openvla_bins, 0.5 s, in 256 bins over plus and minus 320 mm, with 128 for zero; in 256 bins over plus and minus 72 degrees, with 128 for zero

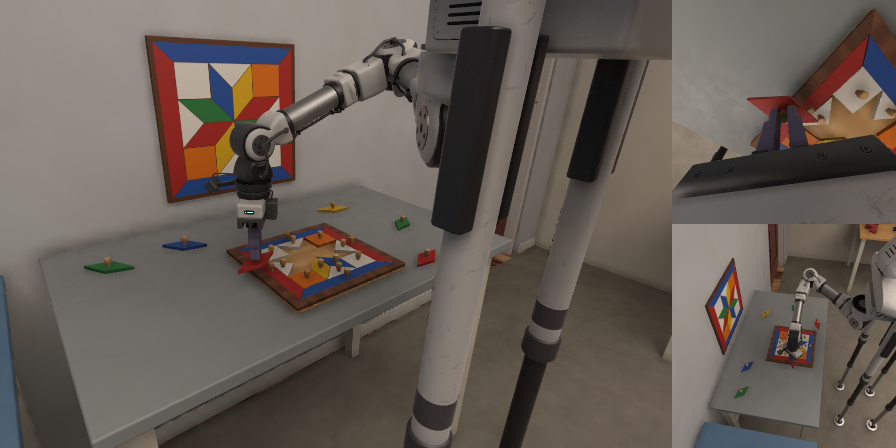R -165 57 809, -5 93 38, -4 -38 93, 12. Base. Camera 449, 3 -92 -38

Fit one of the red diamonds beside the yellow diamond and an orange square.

158 127 154 128 125 127 0 128 128 128
